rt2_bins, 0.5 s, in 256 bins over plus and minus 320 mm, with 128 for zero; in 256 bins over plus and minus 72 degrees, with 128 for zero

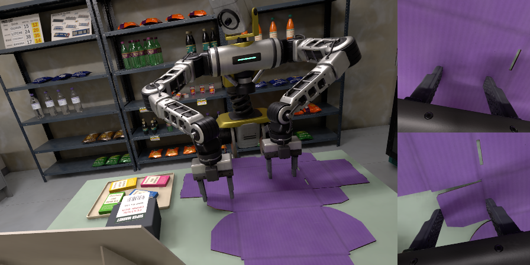R 538 -202 31, 1 5 -100, 10 99 5, 68. L 446 18 15, 1 0 -100, 8 100 0, 66. Base. Camera 1125 -210 457, -93 -3 -35, 2 99 -15

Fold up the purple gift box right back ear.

0 129 143 145 142 126 128 102 128 128 128 128 128 128 101 128 128 128
